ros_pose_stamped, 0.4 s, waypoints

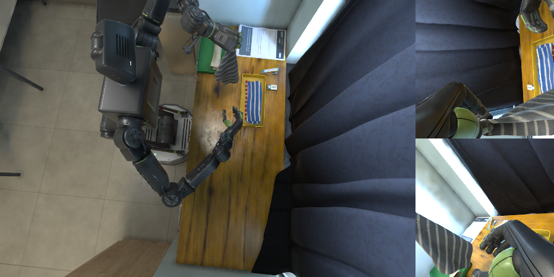R 445 -24 964, -34 89 -29, 93 36 -1, 34, tips 15 22 125, 21 71 126, 4 71 125, -12 71 122, -27 73 110. L 430 195 1167, 42 55 -72, -79 61 2, 0, tips 14 -39 125, 19 -50 125, 5 -49 125, -13 -47 122, -28 -49 109. Base. Camera 367 -360 1922, -2 20 -98, 100 8 0
right_pose: {position: {x: 0.4453, y: -0.0237, z: 0.9637}, orientation: {x: -0.457, y: -0.659, z: -0.335, w: 0.494}}
right_gripper: {position: 0.0336}
right_thumb: {thumb_x: 0.0149, thumb_y: 0.0224, thumb_z: 0.1245}
right_index: {index_x: 0.0207, index_y: 0.0708, index_z: 0.1256}
right_middle: {middle_x: 0.0038, middle_y: 0.0712, middle_z: 0.1252}
right_ring: {ring_x: -0.0122, ring_y: 0.0715, ring_z: 0.1218}
right_little: {little_x: -0.0275, little_y: 0.0734, little_z: 0.1096}
left_pose: {position: {x: 0.4300, y: 0.1951, z: 1.1665}, orientation: {x: -0.404, y: 0.835, z: 0.171, w: 0.332}}
left_gripper: {position: 0.0000}
left_thumb: {thumb_x: 0.0138, thumb_y: -0.0395, thumb_z: 0.1252}
left_index: {index_x: 0.0189, index_y: -0.0503, index_z: 0.1255}
left_middle: {middle_x: 0.0046, middle_y: -0.0489, middle_z: 0.1247}
left_ring: {ring_x: -0.0130, ring_y: -0.0467, ring_z: 0.1220}
left_little: {little_x: -0.0280, little_y: -0.0490, little_z: 0.1093}
base: {forward: 0.0000, left: 0.0000, turn_left: 0.000}

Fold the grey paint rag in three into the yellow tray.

right_pose: {position: {x: 0.4526, y: -0.0151, z: 0.9657}, orientation: {x: -0.434, y: -0.664, z: -0.327, w: 0.513}}
right_gripper: {position: 0.0328}
right_thumb: {thumb_x: 0.0151, thumb_y: 0.0215, thumb_z: 0.1247}
right_index: {index_x: 0.0207, index_y: 0.0712, index_z: 0.1256}
right_middle: {middle_x: 0.0038, middle_y: 0.0702, middle_z: 0.1252}
right_ring: {ring_x: -0.0122, ring_y: 0.0709, ring_z: 0.1218}
right_little: {little_x: -0.0274, little_y: 0.0732, little_z: 0.1096}
left_pose: {position: {x: 0.4242, y: 0.1926, z: 1.1665}, orientation: {x: -0.306, y: 0.896, z: 0.106, w: 0.305}}
left_thumb: {thumb_x: 0.0177, thumb_y: -0.0646, thumb_z: 0.1147}
left_index: {index_x: 0.0194, index_y: -0.0367, index_z: 0.1201}
left_middle: {middle_x: 0.0049, middle_y: -0.0430, middle_z: 0.1220}
left_ring: {ring_x: -0.0130, ring_y: -0.0473, ring_z: 0.1220}
base: {forward: 0.0001, left: 0.0002, turn_left: 0.000}
